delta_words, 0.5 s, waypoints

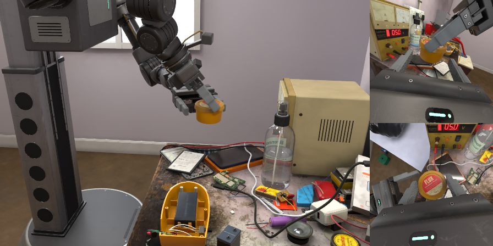R 62 275 823, 60 80 8, 14 0 -99, 71. L 49 308 862, 28 5 -96, -96 0 -28, 90. Camera 412, 0 38 93, 100 0 0

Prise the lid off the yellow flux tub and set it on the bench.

R up 1 close 10 L right 13 down 2 near 45 tipaway 0
